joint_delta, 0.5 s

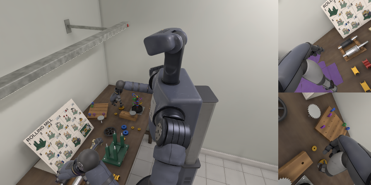R joints -17 41 17 111 32 -82 -2, 362 -486 128, -32 -22 -92, 95 -6 -32, 16, tips 15 25 124, 15 68 125, 7 44 74, -10 40 66, -21 39 60. L joints 15 42 -10 131 43 -91 19, 455 239 289, 0 0 -100, -95 30 0, 96, tips 15 12 123, 21 -106 124, 4 -106 125, -13 -107 122, -28 -104 102. Torso joints 844. Base. Camera 190 622 981, -1 -84 -55, -100 0 1

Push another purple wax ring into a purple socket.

R731443352304432536533501t500500500i500500500m500500500r500500500l499500499 L499500500500500501500500 B500500500
